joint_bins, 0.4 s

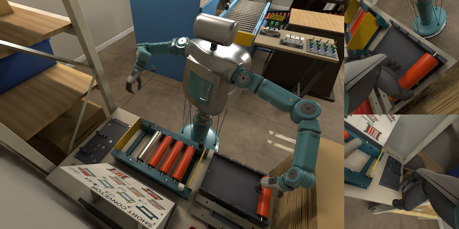R joints 72 57 -53 127 55 -93 58, 479 -243 235, -1 0 -100, 100 -1 -1, 34, tips 15 23 124, 21 71 125, 4 72 125. L joints 48 95 -66 71 117 -65 -102, 306 665 84, -6 41 -91, -34 85 41, 63, tips 15 -8 124, 21 -86 125, 4 -86 125. Torso joints 306. Base. Camera 831 527 941, -43 -49 -76, -76 65 1

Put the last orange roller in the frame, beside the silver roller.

128 128 128 128 128 128 128 90 128 128 128 128 128 128 128 128 128 120 116 120 117 134 142 119 149 128 124 128 128 131 128 128 131 128 128 128 128 128
